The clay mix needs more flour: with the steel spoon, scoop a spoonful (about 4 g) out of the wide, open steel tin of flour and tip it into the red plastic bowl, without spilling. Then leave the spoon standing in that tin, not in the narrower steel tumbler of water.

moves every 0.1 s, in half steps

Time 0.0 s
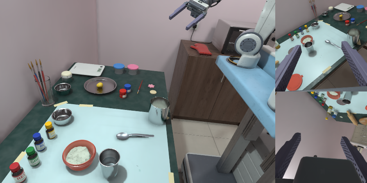C533 R546537439432545443572527435080e640470439 L579545314426538555563511577080e627472333

hold
R499508498504498498500
R496522497509494496500
R490550494522488489500
R483582488537480484496
R479612484554470483500
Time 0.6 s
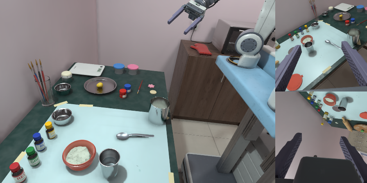C533 R545542439435551444575528440076e637470442 L579545314426538555563511577080e627472333

R475634481565460484495
R472642478573452486500
R469640477576448492493
R464632473575444499500
R460622468574442506493
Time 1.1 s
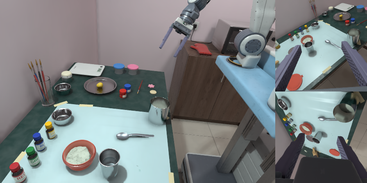C533 R539571434458582461591539486064e620471447 L579545314426538555563511577080e627472333

R453612458570438515500
R448604448566434521492
R445596438562432523500
R447592428560432527493
R450588420558430527500
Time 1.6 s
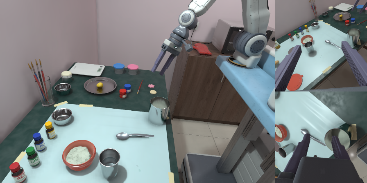C533 R529592424460590484578543545042e599477440 L579545314426538555563511577080e627472333

R455586413556430528493
R463588407556428528500
R470590401556430528495
R478596395556428528500
R485606392553428527500
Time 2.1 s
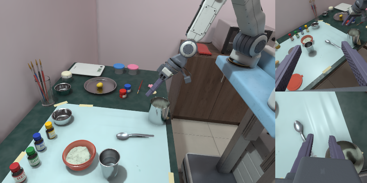C533 R521611405448585496537527589030e583490421 L579545314426538555563511577080e627472333

R493612394546432526500
R500616400538440524500
R504612413528450520500
R506604430520462513500
R506588453512472507500
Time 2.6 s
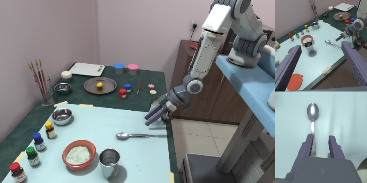C533 R520633386437577495496504600030e575513401 L579545314426538555563511577080e627472333

R506570471508482503500
R504548485
R501526493501496502500
hold
hold
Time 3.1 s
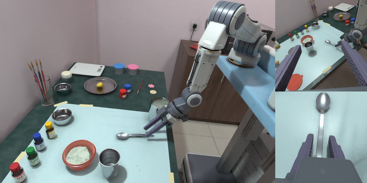C533 R521643382436577492488500599030e573522397 L579545314426538555563511577080e627472333

R500502500500500500500
R500500500
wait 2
R500502500
R500508500
R500512500
R499514498
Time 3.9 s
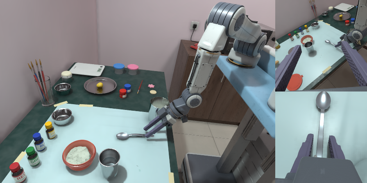C533 R521644382436577492488500599030e573523396 L579545314426538555563511577080e627472333

R500514500
R502514499
R502514499
R500514500
R500514500
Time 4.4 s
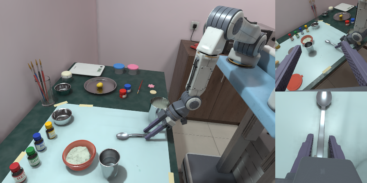C533 R521646382436577492488500599030e572526396 L579545314426538555563511577080e627472333

R500514500
R500516500
R500500500
hold
hold
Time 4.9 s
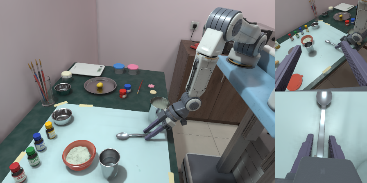C533 R521647382436576492488500599030e572526395 L579545314426538555563511577080e627472333

hold
hold
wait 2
R500500500500500500470
hold
hold
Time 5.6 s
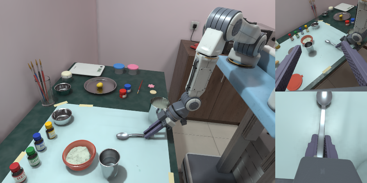C533 R521647382436576492488500599012e572526395 L579545314426538555563511577080e627472333

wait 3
R500486500497500499500
R502470499496502497500
R509438500490506494500
R516410501486510489500
R529386506480514481500
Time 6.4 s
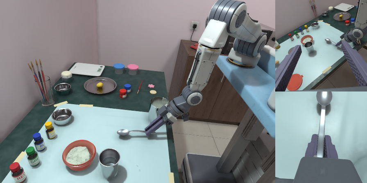C533 R522640382438578491491505599012e574518398 L579545314426538555563511577080e627472333

R544374512476518474500
R558372518473522467500
R568376525472526460500
R571388528473528458500
R570400530474528455500
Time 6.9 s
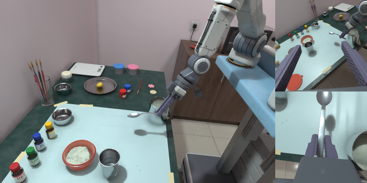C533 R531617385452586484506521598012e586492413 L579545314426538555563511577080e627472333

R569412531475530452500
R566422535476532451500
R562432536479534448500
R557440539484536445500
R550446538488536444500
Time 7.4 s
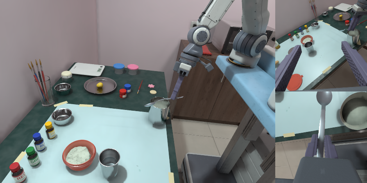C533 R544601391478595477535530589012e597480427 L579545314426538555563511577080e627472333

R545450538494534443500
R537458535499532443500
R528466531506528444500
R518478523508522454500
R509488514509514464500
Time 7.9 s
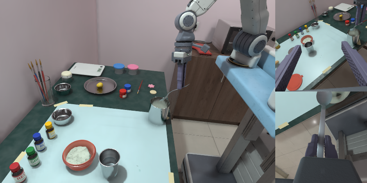C533 R552591399513596476565510576012e595480432 L579545314426538555563511577080e627472333

R503496505506508477500
hold
hold
hold
hold
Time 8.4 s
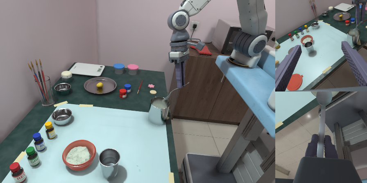C533 R553591400522595478568502573012e591482431 L579545314426538555563511577080e627472333

R495514504496500497500
R490532507495500494500
R485562514490500489500
R479584517489500487500
R478596519489502487500
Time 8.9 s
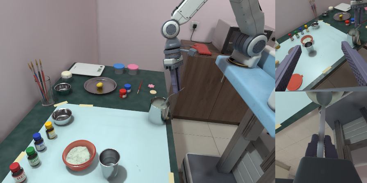C533 R550601402527592474568501573012e584487431 L579545314426538555563511577080e627472333

R480598519491502491500
R483590515
R486578513
R486560513505500506500
R486544513511500514500
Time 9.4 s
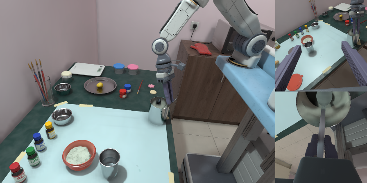C533 R547616404530591471568501573012e571499432 L579545314426538555563511577080e627472333

R489530510520500523500
R494520505528500531500
R500508496534502533500
R506498484535506532500
R509490473535510532500
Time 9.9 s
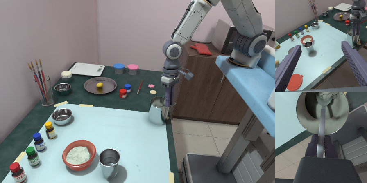C533 R546620404510599491570500572012e576495425 L579545314426538555563511577080e627472333

R511486468535514532500
R511490468535518532500
R510494471535522530500
R507500472535524530500
R503504474535526530500
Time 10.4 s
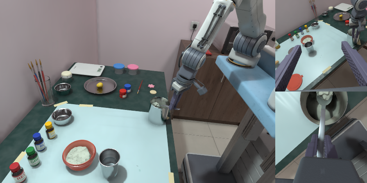C533 R549619398490598516578498562012e585493412 L579545314426538555563511577080e627472333

R497506475534526533500
R493508477534526533500
R494510478535524532500
R495510480537522531500
R495506480538520528500
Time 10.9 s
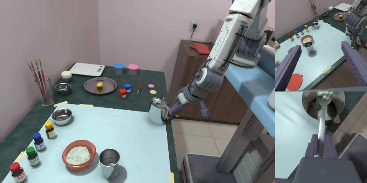C533 R548621394476587542588501548012e589501397 L579545314426538555563511577080e627472333

R493496477537518526500
R478478460529506519500
R461462439519490511500
R440462422509472505500
R424472413503460501500
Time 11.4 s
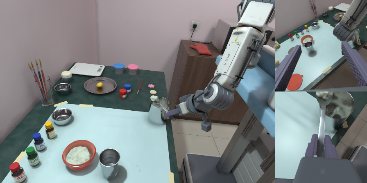C533 R543616385467577555587503549012e591510388 L579545314426538555563511577080e627472333

R411486410500452500500
R404496409499450498500
R399502411499448498500
R395506413497448499500
R393508417497448499500
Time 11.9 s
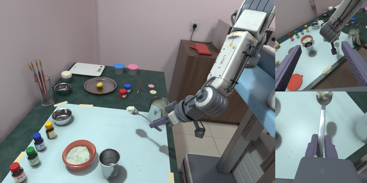C533 R522615366450578539563502577012e588517385 L579545314426538555563511577080e627472333

R389510418497448499500
R385512420496448497500
R384512423497448499500
R384512432497448499500
R391512440497450499500
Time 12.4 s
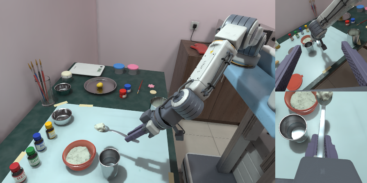C533 R499618351442579519533502594012e580529386 L579545314426538555563511577080e627472333

R408510454497456499500
R428508466498464501500
R456506479
R475502490
R491500495
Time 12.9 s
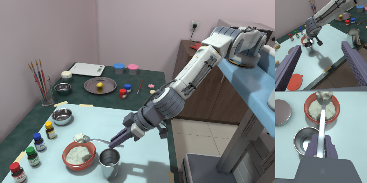C533 R488619345439579507514503599012e575539388 L579545314426538555563511577080e627472333

R497500499500498500500
hold
hold
hold
R500500496495504498500
R499502494488506495500
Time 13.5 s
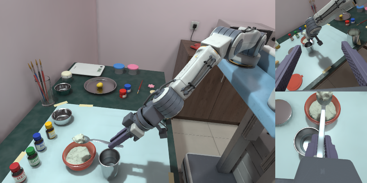C533 R487619345440579506514503599012e574539388 L579545314426538555563511577080e627472333

R497500488479514488500
R494496483468520480500
R490492480456526475500
R488490479447530468500
R485490483443530465500
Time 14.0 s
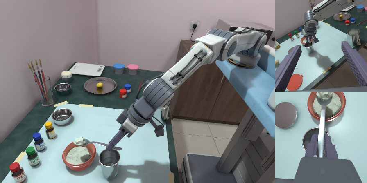C533 R487619342449586497527519594012e571542391 L579545314426538555563511577080e627472333

R482488486440530463500
R479486494440528463500
R478484500437528462500
R474480506436526465500
R474474510436526465500
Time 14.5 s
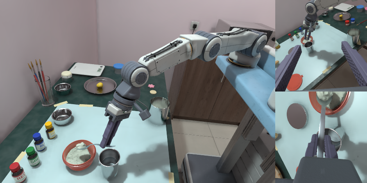C533 R482616341470589466555546570012e563547401 L579545314426538555563511577080e627472333

R472470516434524465500
R470466521434524465500
R470466526434526465500
R470468530435526467500
R471472532433528468500
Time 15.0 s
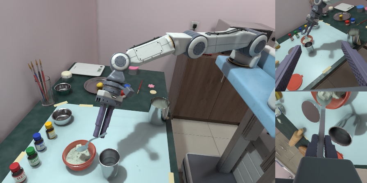C533 R477611345480574436575553539012e556551414 L579545314426538555563511577080e627472333

R470476535433528468500
R471482536433530468500
R472486538436532469500
R475490536442532473500
R478494533450530475500
